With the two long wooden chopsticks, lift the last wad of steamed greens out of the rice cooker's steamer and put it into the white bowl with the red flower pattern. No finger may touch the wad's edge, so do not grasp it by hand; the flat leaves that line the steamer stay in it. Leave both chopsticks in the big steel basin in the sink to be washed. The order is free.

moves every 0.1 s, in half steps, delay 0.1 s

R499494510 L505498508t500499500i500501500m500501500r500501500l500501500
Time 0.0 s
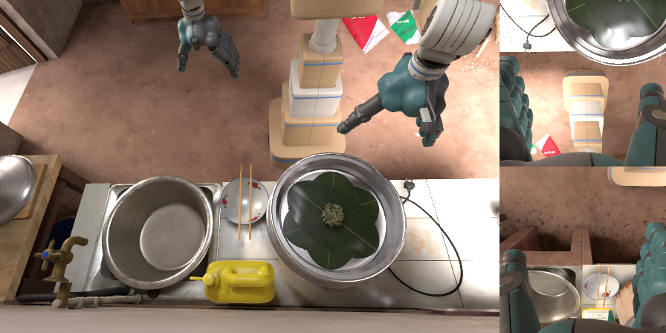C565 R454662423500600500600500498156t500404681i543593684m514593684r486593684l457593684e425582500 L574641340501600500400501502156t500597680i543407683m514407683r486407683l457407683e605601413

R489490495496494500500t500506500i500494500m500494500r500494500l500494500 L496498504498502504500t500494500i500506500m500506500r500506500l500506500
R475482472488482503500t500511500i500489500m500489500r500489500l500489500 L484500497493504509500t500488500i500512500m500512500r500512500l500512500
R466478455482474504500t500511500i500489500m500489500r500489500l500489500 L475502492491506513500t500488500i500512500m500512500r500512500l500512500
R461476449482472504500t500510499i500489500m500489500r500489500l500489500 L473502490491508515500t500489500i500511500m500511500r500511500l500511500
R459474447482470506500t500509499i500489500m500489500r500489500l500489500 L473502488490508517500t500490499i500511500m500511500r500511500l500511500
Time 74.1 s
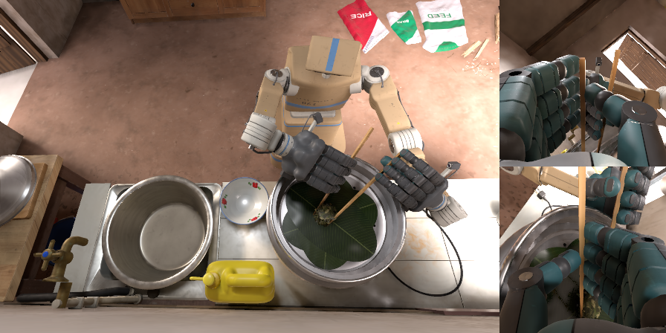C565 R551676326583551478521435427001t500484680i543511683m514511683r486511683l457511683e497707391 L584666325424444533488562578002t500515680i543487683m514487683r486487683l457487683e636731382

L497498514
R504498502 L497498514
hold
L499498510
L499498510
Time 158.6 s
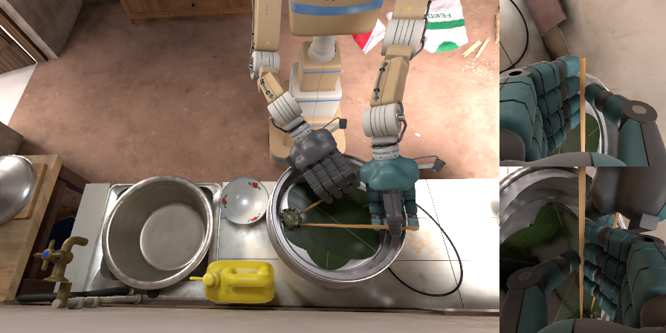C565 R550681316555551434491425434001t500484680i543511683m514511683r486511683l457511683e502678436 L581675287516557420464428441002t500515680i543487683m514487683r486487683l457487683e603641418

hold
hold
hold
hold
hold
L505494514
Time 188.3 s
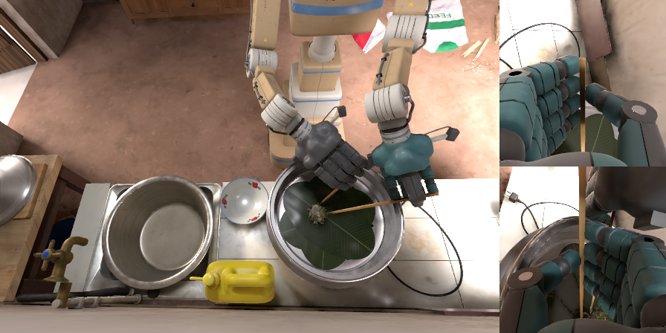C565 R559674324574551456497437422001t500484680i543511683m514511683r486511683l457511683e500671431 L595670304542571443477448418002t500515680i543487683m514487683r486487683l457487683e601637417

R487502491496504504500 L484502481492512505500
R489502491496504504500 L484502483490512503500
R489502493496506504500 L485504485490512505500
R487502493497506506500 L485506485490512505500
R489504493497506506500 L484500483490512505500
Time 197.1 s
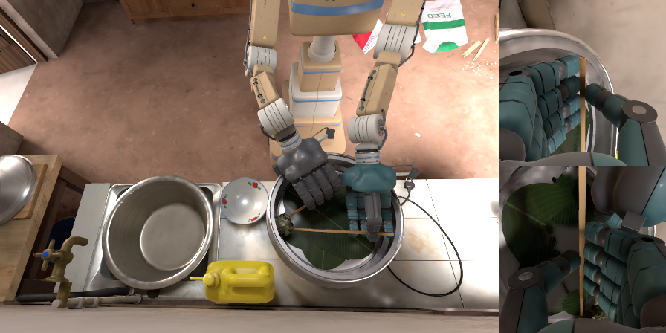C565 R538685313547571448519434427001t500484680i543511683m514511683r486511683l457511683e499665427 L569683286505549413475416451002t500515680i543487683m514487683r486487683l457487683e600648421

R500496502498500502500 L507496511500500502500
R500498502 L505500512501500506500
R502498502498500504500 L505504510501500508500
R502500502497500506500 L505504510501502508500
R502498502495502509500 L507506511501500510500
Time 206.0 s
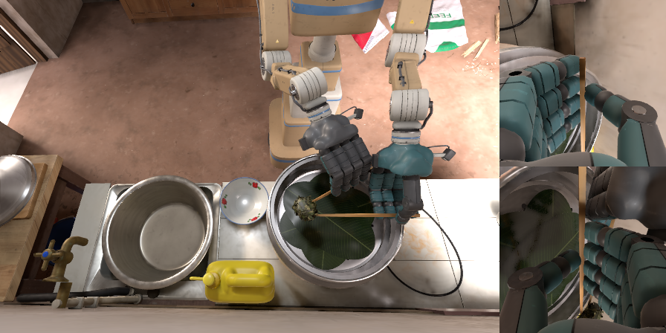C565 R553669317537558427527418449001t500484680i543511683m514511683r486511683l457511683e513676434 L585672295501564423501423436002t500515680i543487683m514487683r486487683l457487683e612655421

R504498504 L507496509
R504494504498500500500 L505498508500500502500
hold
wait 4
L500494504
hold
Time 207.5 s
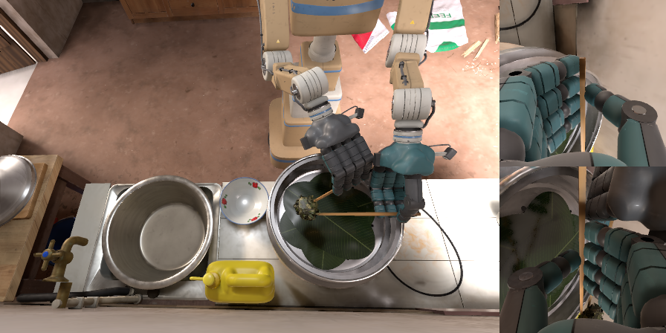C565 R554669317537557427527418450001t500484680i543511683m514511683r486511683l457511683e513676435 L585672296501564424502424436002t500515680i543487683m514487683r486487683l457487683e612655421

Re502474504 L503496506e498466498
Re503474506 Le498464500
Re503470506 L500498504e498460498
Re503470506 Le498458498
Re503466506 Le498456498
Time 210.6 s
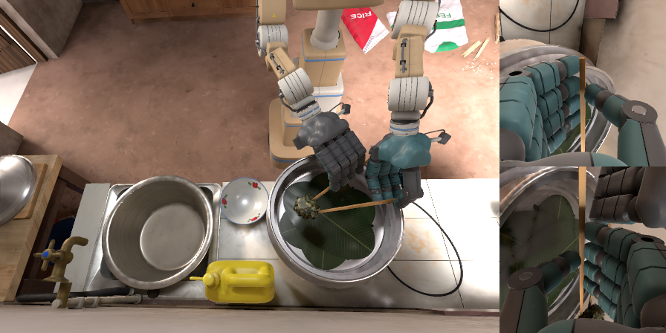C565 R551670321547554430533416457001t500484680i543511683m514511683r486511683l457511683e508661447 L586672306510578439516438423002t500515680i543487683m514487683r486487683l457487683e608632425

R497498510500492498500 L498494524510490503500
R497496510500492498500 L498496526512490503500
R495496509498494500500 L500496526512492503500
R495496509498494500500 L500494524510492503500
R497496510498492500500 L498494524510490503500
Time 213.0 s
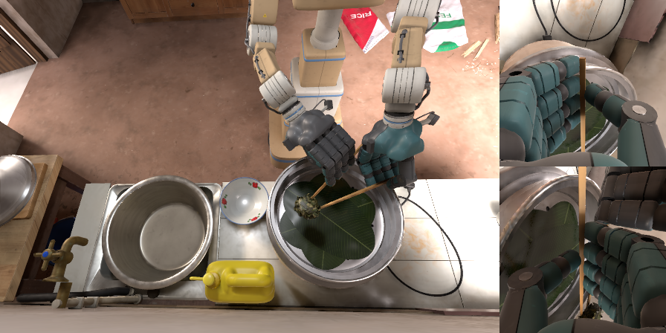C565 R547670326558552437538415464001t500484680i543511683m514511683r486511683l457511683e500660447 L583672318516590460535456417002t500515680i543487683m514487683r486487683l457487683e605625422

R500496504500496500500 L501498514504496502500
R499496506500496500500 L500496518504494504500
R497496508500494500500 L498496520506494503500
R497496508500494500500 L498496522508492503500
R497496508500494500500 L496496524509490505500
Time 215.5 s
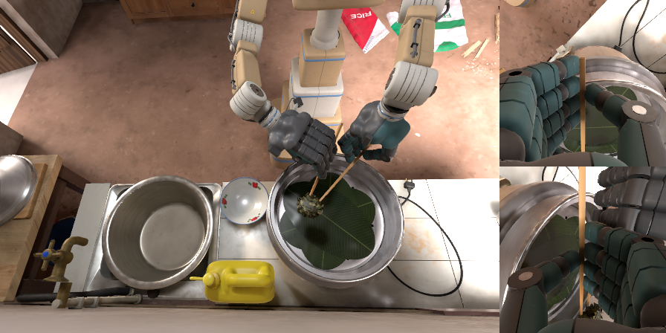C565 R538669332574554460549416478001t500484680i543511683m514511683r486511683l457511683e488651441 L571672341498600501573502432002t500515680i543487683m514487683r486487683l457487683e604613418

R499498506 L498496518505494506500
R499496506500496502500 L499496516502496504500
hold
L503496512500500502500
L503496510
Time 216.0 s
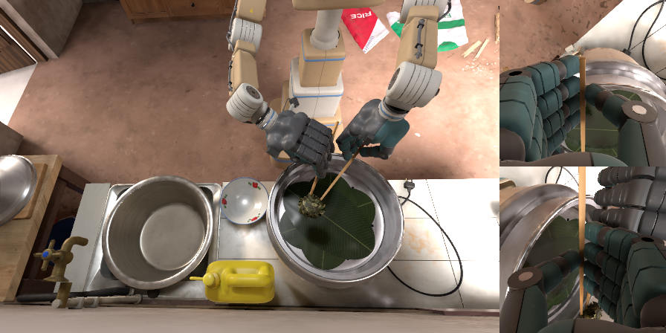C565 R538670333576554463550416479001t500484680i543511683m514511683r486511683l457511683e487650440 L570671343495600504576507435002t500515680i543487683m514487683r486487683l457487683e604614418

hold
hold
hold
hold
L505496512
hold
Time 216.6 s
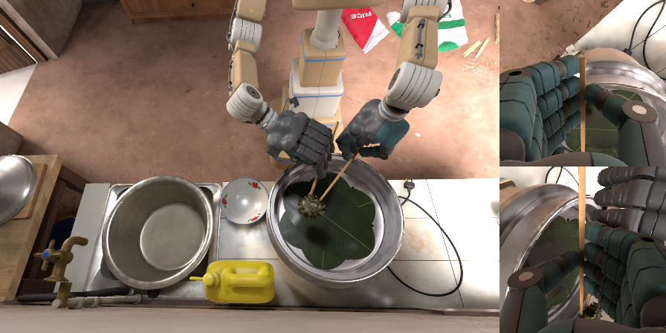C565 R538670332575554463550416479001t500484680i543511683m514511683r486511683l457511683e487650440 L570671343494600505576507435002t500515680i543487683m514487683r486487683l457487683e605614418

hold
hold
L503496512500498502500
R500498504498498500500 L501498514501498506500
R498498504496496502500 L499500514501498508500
R498498504 L499502514503496508500
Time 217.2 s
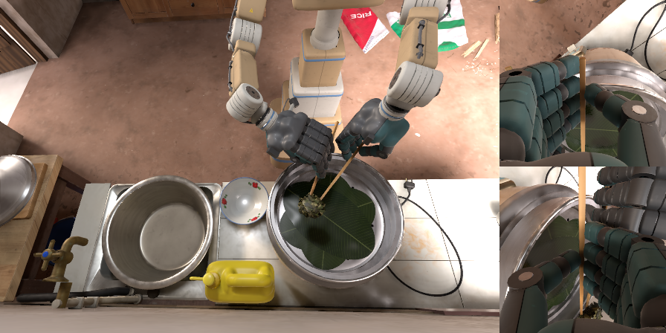C565 R537670333576554463551416481001t500484680i543511683m514511683r486511683l457511683e487650440 L569672343492600505576509436002t500515680i543487683m514487683r486487683l457487683e606617418

R498496504498496502500 L497500516503494510500
R497498506496496502500 L495500516503494510500
R497496506496494502500 L493500517505496512500
R497498506498494500500 L493496515505494512500
R496494504498496500500 L495496514505494512500
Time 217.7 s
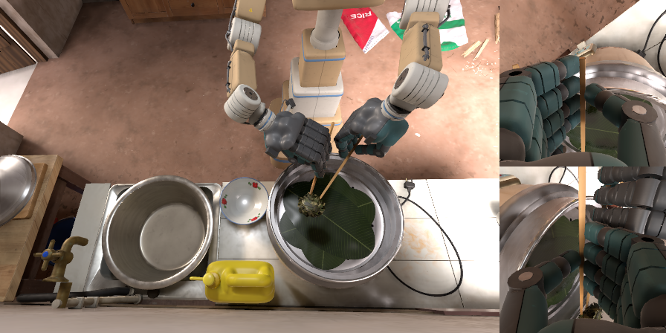C565 R536670333576554466553416485001t500484680i543511683m514511683r486511683l457511683e486648439 L567673346482598508578519440002t500515680i543487683m514487683r486487683l457487683e608620419

R496496504500496502500 L495496516505494512500
R498494504500494502500 L493496517507494511500
R499494506500494500500 L493496515507496511500
R497494506498496500500 L493494515507496511500
R494496505498496500500 L493496517507494511500
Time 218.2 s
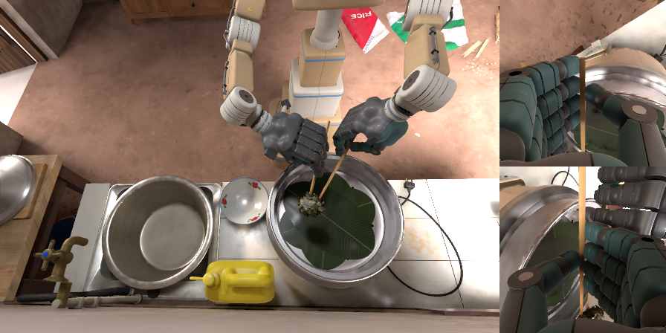C565 R535670334578555469554417488001t500484680i543511683m514511683r486511683l457511683e485646438 L564673348472595513579530446002t500515680i543487683m514487683r486487683l457487683e610621419

R496496504500494500500 L495496514505494512500
R498494504500494500500 L495496514505494512500
R499494506500496500500 L495496514507496511500
R497496506500496500500 L493496515507496511500
R496496504500496500500 L493494513505496510500
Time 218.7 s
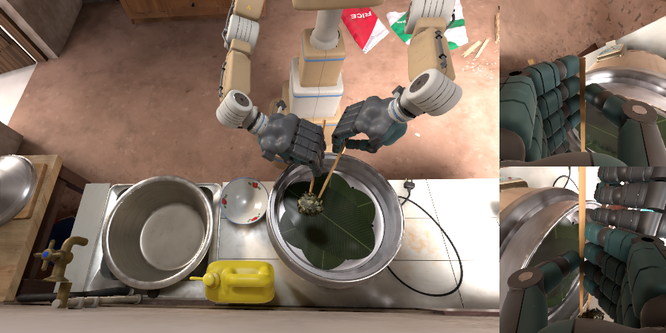C565 R533670334579554473554416491001t500484680i543511683m514511683r486511683l457511683e485644436 L561673350461591517578542453002t500515680i543487683m514487683r486487683l457487683e613623419

R498494504500496500500 L495496514505496510500
R498494504500496500500 L495496512505496510500
R499496506 L497498512505496510500
R501496506498498500500 L499496510503498508500
R500496504 L501496510503498506500
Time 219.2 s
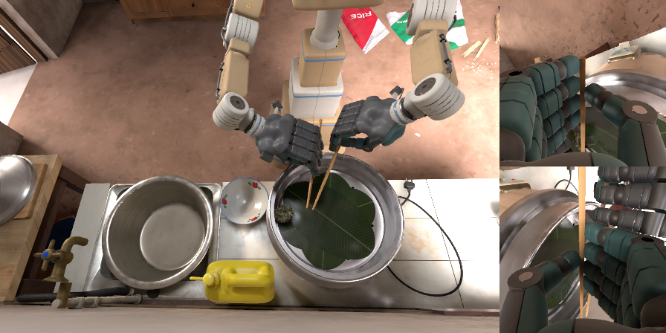C565 R532670334580554475554416492001t500484680i543511683m514511683r486511683l457511683e484642435 L559673352453586519575550458002t500515680i543487683m514487683r486487683l457487683e615625419

R500496504500498500500
hold
hold
hold
Lt500485494r500513494l500513494
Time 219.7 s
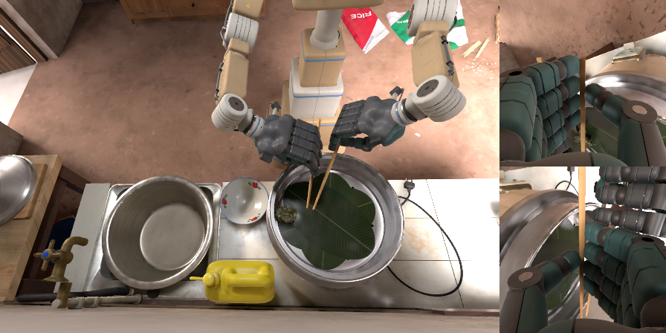C565 R532670334581554476554416493001t500484680i543511683m514511683r486511683l457511683e484642434 L559673352452585520575552459002t500515680i543487683m514487683r486487683l457487683e615625419

hold
L503496506
hold
hold
L503496508
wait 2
R507492505500504500500 L509496505498504496500
R511490505502506500500 L516494501495506490500
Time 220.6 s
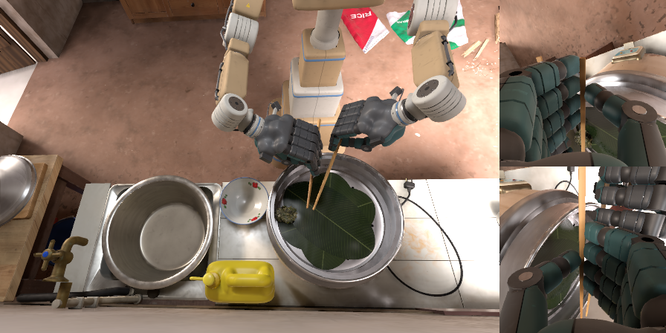C565 R532670334581554476554416493001t500484680i543511683m514511683r486511683l457511683e484642435 L559673352452585520575552458002t500515680i543487683m514487683r486487683l457487683e615624419

R512490505502508500500 L522492498493510487500
R514490505502510500500 L524490496492512483500
R517490507502512500500 L530488493490514479500
R519490506502514500500 L533486491488516477500
R518490504502516498500 L533486491486518477500
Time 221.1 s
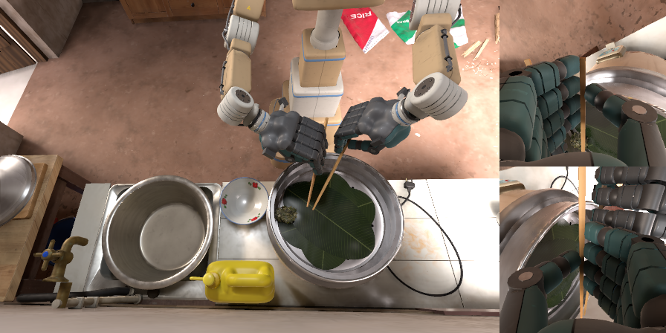C565 R535668334578554469553416486001t500484680i543511683m514511683r486511683l457511683e485647439 L565672348468593518576536447002t500515680i543487683m514487683r486487683l457487683e611615416

R520488504502516498500 L533484489484518477500
R520488504504514498500 L533486487484518475500
R522488502504514498500 L533486487484518475500
R520488500504514500500 L531486487484520477500
R520488502504514500500 L531484483484520479500
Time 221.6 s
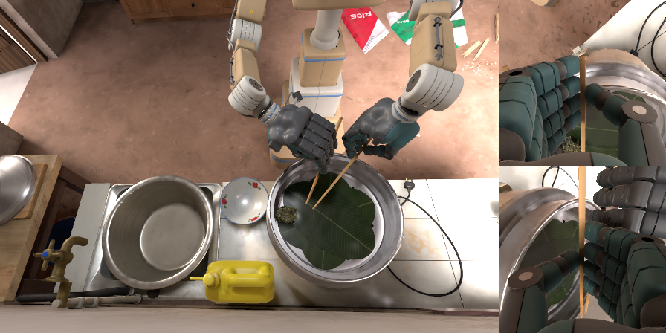C565 R540666334574554460549416476001t500484680i543511683m514511683r486511683l457511683e488653442 L574669342492599508571511430002t500515680i543487683m514487683r486487683l457487683e607609416

R520486500504516498500 L530482481482520480500
R520488498506516497500 L530482481482520480500
R522486498506516497500 L528484479482522480500
R520484496506516497500 L526480474482522482500
R520484496508516497500 L526478472482522482500
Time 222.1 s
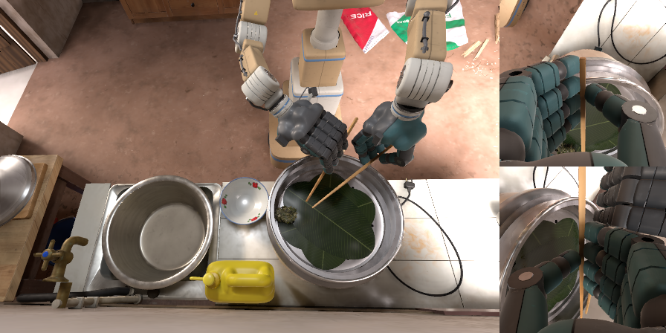C565 R545664333568555452542417464001t500484680i543511683m514511683r486511683l457511683e493655444 L581665332512599492555487417002t500515680i543487683m514487683r486487683l457487683e604607416

R520482494508516497500 L526476472480524482500
R519480492508516497500 L523476470480524482500
R519482492510516497500 L521476468482524482500
R517480490510516497500 L517474464482526482500
R517480490510516495500 L515474465482526484500
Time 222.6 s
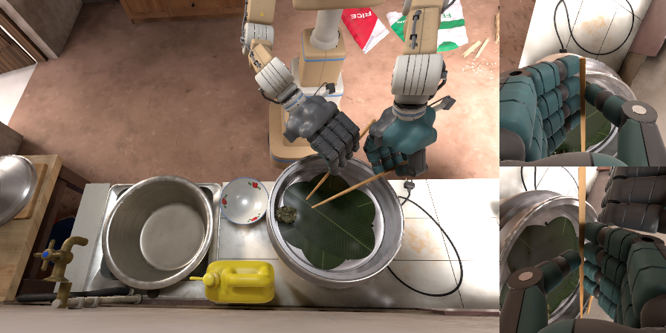C565 R549660330562558447533420451001t500484680i543511683m514511683r486511683l457511683e499655441 L586659320525593472530465411002t500515680i543487683m514487683r486487683l457487683e602606416

R517478490511516493500 L513470463480528484500
R515478489511516493500 L511468463480528484500
R517478488511514493500 L507470463482528484500
R515476489511514493500 L505468461482528484500
R511478487513516493500 L503468464481528486500
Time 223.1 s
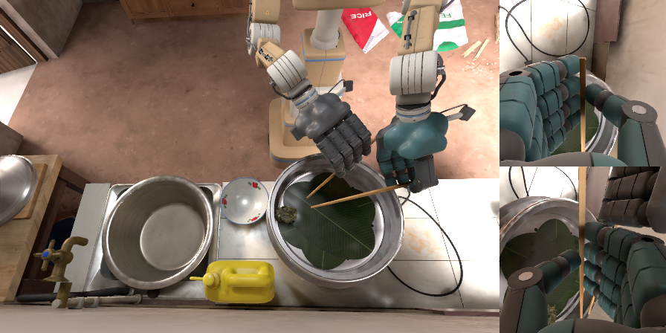C565 R553655326558560445520424438001t500484680i543511683m514511683r486511683l457511683e503651437 L588652306529582451500449414002t500515680i543487683m514487683r486487683l457487683e602605416

R511476487513514491500 L501468466481528488500
R511478489511512493500 L499472470483526490500
R507482491507510493500 L498474476485522489500
R507484493505508493500 L497478484489518491500
R506486495506506495500 L497482490491514495500
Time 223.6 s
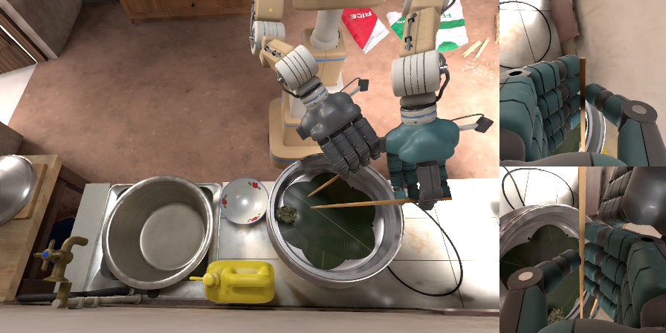C565 R555650322555562444506430429001t500484680i543511683m514511683r486511683l457511683e505646433 L587645295524571434474439425002t500515680i543487683m514487683r486487683l457487683e603607417

R504490500504504498500 L502486500494508499500
hold
L505496512498500500500
hold
hold
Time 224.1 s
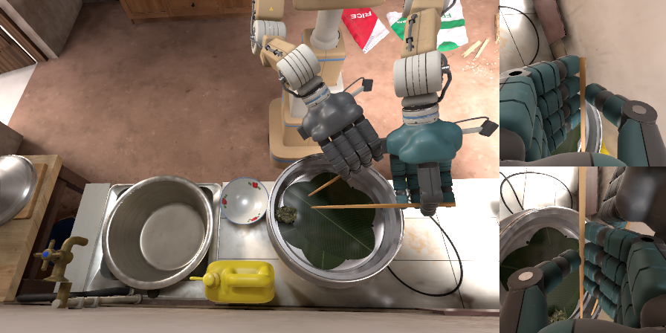C565 R556649321555562444503432427001t500484680i543511683m514511683r486511683l457511683e506645432 L586643293522568430469437429002t500515680i543487683m514487683r486487683l457487683e603609417

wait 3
L505498512
hold
L505496512
hold
hold
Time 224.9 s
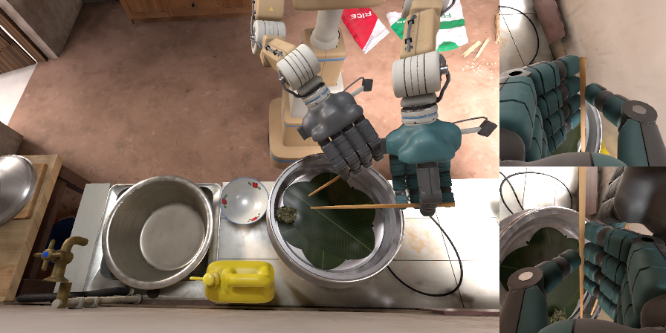C565 R556649321555562444503432427001t500484680i543511683m514511683r486511683l457511683e506645432 L586644293522568430469437429002t500515680i543487683m514487683r486487683l457487683e603609417

R502500504 L505500512
R502510504e501500492 L505510512e498486496
R502526504e501518492 L505524512e497502494
R502540504e501530492 L505540510e497516494
R502550502e501536494 L505550510e497522494
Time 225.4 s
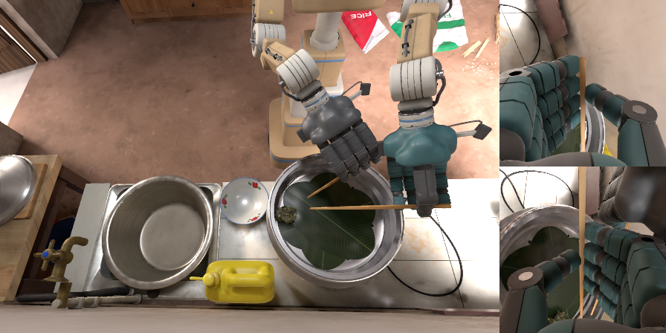C565 R556655321555562444503432427001t500484680i543511683m514511683r486511683l457511683e506651432 L586650293522568430469437429002t500515680i543487683m514487683r486487683l457487683e603615417

R502546502e501534494 L505544510e498520496
R502538504e501532492 L505538512e497518494
R503530506e501530490 L505532512e497516494
R503534506e501530490 L505536512e497518494
R502538504e501530490 L505536510e497518494
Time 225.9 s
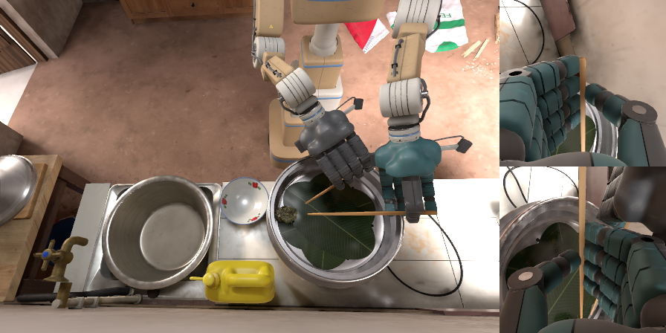C565 R556668321555562444503432427001t500484680i543511683m514511683r486511683l457511683e506663433 L586662293522568430469437429002t500515680i543487683m514487683r486487683l457487683e603627417

R502536502e501530490 L505534510e497518494
R502532502e501530490 L505532510e497518494
R502526504e501528488 L505528510e497516492
R502516504e501520486 L505516510e499510492
R502502504
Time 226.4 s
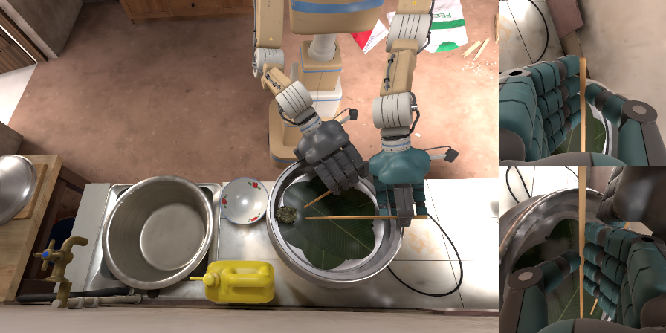C565 R556677321555562444503432427001t500484680i543511683m514511683r486511683l457511683e506673432 L586671293522568430469437429002t500515680i543487683m514487683r486487683l457487683e604638416

hold
L503494510
hold
hold
R498502500502500500500 L499502506500502500500
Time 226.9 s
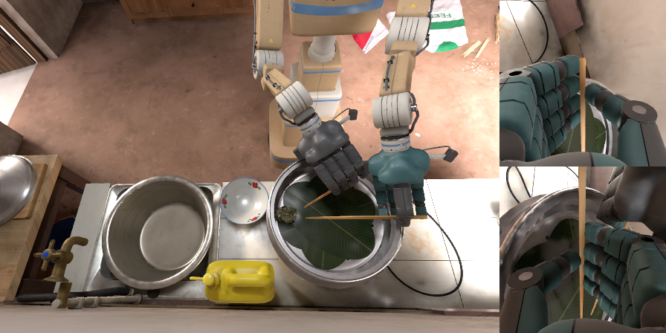C565 R556677321555562444503432427001t500484680i543511683m514511683r486511683l457511683e505673432 L586671293522568430469437429002t500515680i543487683m514487683r486487683l457487683e604638416

R494506501504500500500 L495506507
R488508501506500499500 L489510507498504500500
R484510499508500499500 L487514507496504500500
R484510499508500499500 L484514505496504500500
R482508500506500499500 L484512503496506500500
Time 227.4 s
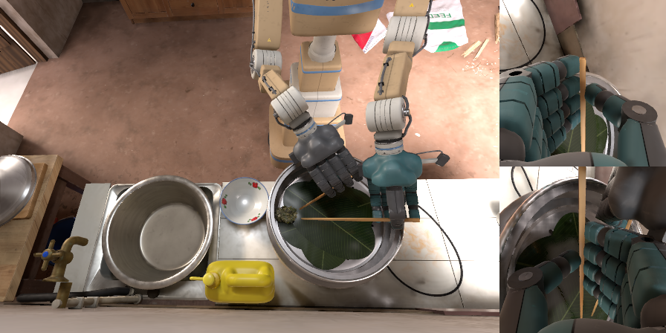C565 R552680320556565448503436423001t500484680i543511683m514511683r486511683l457511683e503671430 L582675292520567428467436431002t500515680i543487683m514487683r486487683l457487683e602637417

R482504498502502498500 L486508503494508503500
R484500497500504498500 L486508503492508505500
R486500495498506500500 L488506501492506505500
R489500495496506500500 L492504501492506505500
R491502495492506501500 L494500501490508505500
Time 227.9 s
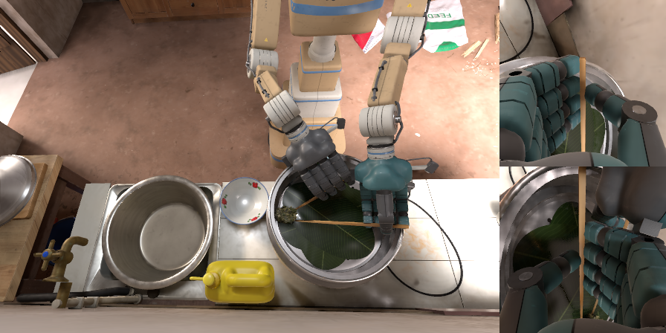C565 R547681318554564446499436423001t500484680i543511683m514511683r486511683l457511683e500671431 L577678289513563423465431437002t500515680i543487683m514487683r486487683l457487683e601639418

R495504494490506501500 L496502500490506503500
R498502496492504503500 L496498498490506503500
R496502498494504503500 L494496501492506503500
R496502500496502502500 L496496502492504501500
R498500500 L498494504494504501500
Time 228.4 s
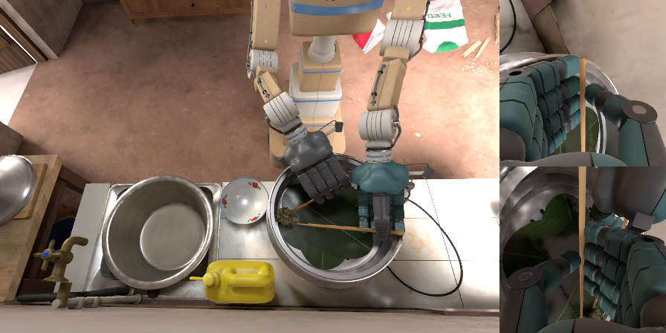C565 R545683316551562440497431427001t500484680i543511683m514511683r486511683l457511683e500674433 L574679286508557418463425445002t500515680i543487683m514487683r486487683l457487683e601641418

R500498500498500502500 L503494508496502500500
hold
R504496504
L505496514
Rt500515494
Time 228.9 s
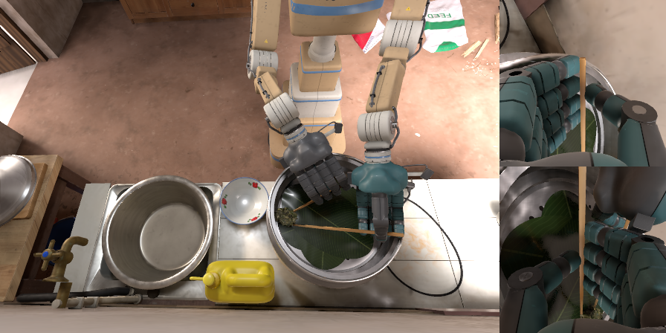C565 R545683316551562440498431428001t500484680i543511683m514511683r486511683l457511683e501674433 L574679285507555417463424446002t500515680i543487683m514487683r486487683l457487683e601642418

hold
R500496504502500502500 L503494510498502500500
L503496508496504502500
R498496502502500504500 L503498508496504502500
R498500502503500506500 L501498508496504502500
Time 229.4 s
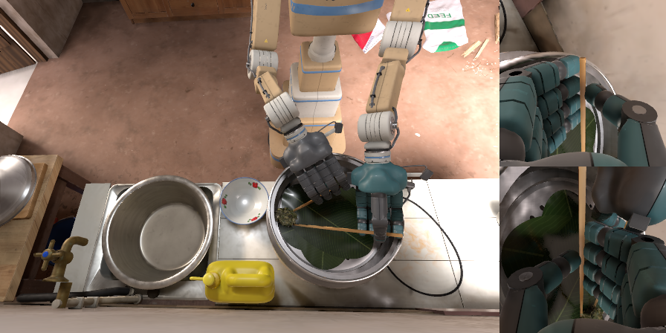C565 R544683316550563441499432427001t500484680i543511683m514511683r486511683l457511683e501673433 L573679285505554416463423448002t500515680i543487683m514487683r486487683l457487683e602644419

R498498502502498504500 L499496508496504502500
R496498504502498504500 L499498510
R496496502502500504500 L499498510498502502500
R496496502502500504500 L499498510498502504500
R496498502502498504500 L501498512
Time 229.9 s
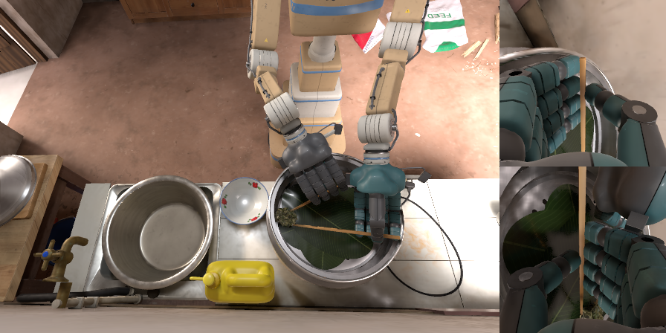C565 R543684316548566443502434425001t500484680i543511683m514511683r486511683l457511683e501672431 L571680284502552415463421451002t500515680i543487683m514487683r486487683l457487683e602644419

R498498500 L501496512500502502500
R498498500500500502500 L499496514
L501494514
R500496504500500502500
hold
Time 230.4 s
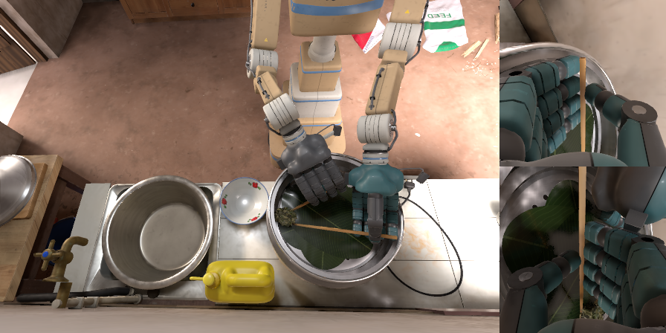C565 R542684316547568444504435424001t500484680i543511683m514511683r486511683l457511683e500671430 L570680285501553415464421451002t500515680i543487683m514487683r486487683l457487683e602645419

hold
L505496512
hold
R502496502498500500500 L503494512
R500494502 L501492512500500502500
R498494502498500502500
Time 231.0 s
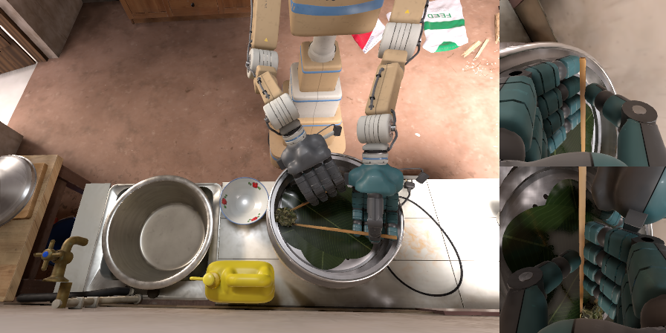C565 R542684315547568443504434425001t500484680i543511683m514511683r486511683l457511683e500671431 L570680284501553415464421451002t500515680i543487683m514487683r486487683l457487683e602644419

L501494514
R500496502496500502500 L501494514500500502500
R498496500 L501494514
R498496502 L501494514500500502500
R498494502498500500500 L501496516
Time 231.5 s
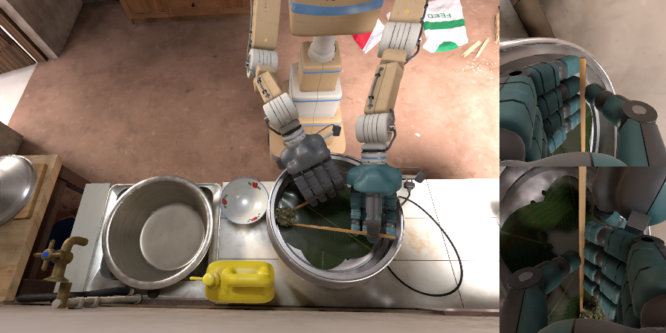C565 R541684315546567442505433426001t500484680i543511683m514511683r486511683l457511683e500671431 L569680285501553415465421450002t500515680i543487683m514487683r486487683l457487683e601644419

R498494500 L501494516502500502500
R496494500498500502500 L501496514
R498494500496500502500 L501492512500498502500
R498496502 L501496514
R498496502 L501496514500500502500
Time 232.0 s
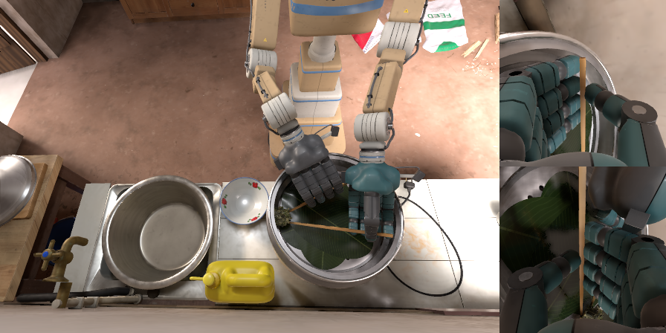C565 R539684314545566440505431427001t500484680i543511683m514511683r486511683l457511683e499671431 L568680286501554416467421449002t500515680i543487683m514487683r486487683l457487683e601644419

hold
L503496514500500502500
hold
hold
hold
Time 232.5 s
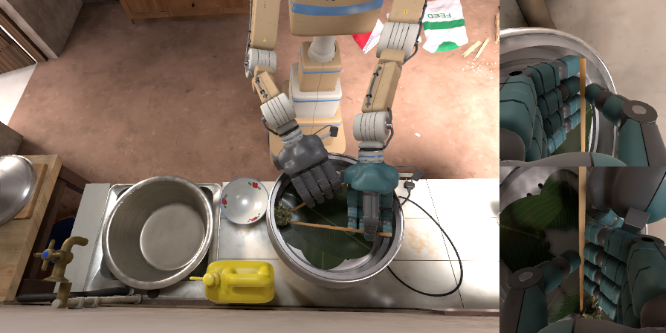C565 R539683314545566440505431428001t500484680i543511683m514511683r486511683l457511683e499671431 L567681286500554416467421449002t500515680i543487683m514487683r486487683l457487683e601645420

hold
hold
L505494510
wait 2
L505494512
R502496504
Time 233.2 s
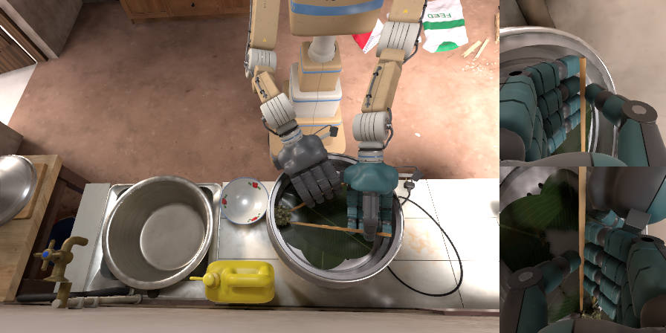C565 R539684314545566440505431428001t500484680i543511683m514511683r486511683l457511683e499671431 L567680286501554416467421449002t500515680i543487683m514487683r486487683l457487683e601644419

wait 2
R500496504500502502500 L505494510
L505494510498502500500
R498496502500500502500 L505494510
R498496502498500504500 L503496510498502502500
hold
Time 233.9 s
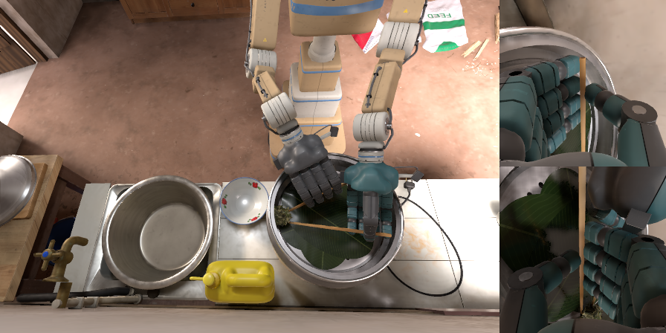C565 R539683314544567440506431428001t500484680i543511683m514511683r486511683l457511683e499671431 L567680286500553415467420450002t500515680i543487683m514487683r486487683l457487683e601644419

R500498504500502502500 L505496512500500504500
R500496502498502504500 L505498512
L505500512500500504500
R502494504498500504500 L505498512501500506500
R502494504498500504500 L507498511
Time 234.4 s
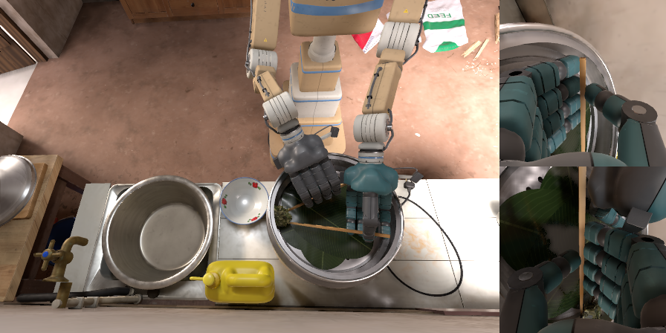C565 R538684314541568439507431428001t500484680i543511683m514511683r486511683l457511683e500671431 L567681286498554416470419449002t500515680i543487683m514487683r486487683l457487683e601645419

R504496504498500504500 L507500513500498504500
R504496504498500504500 L507500513503498506500
R504496502498500504500
R504496502498500504500 L507496511502500504500
R504496504498500504500 L507498513502500504500
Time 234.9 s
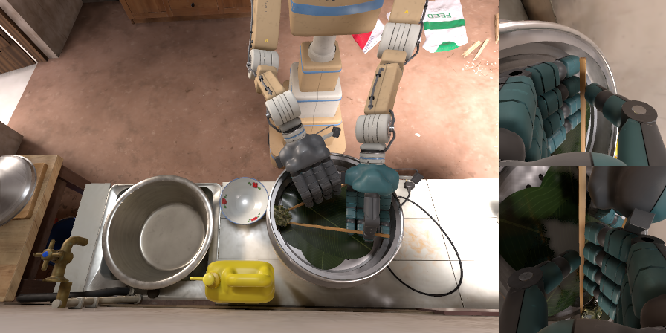C565 R538684314539568438509430429001t500484680i543511683m514511683r486511683l457511683e501672431 L567682286497555416474419448002t500515680i543487683m514487683r486487683l457487683e602645419

R504496504496500504500 L507498513502498504500
L505498514502498504500
hold
R502494504500500502500
hold
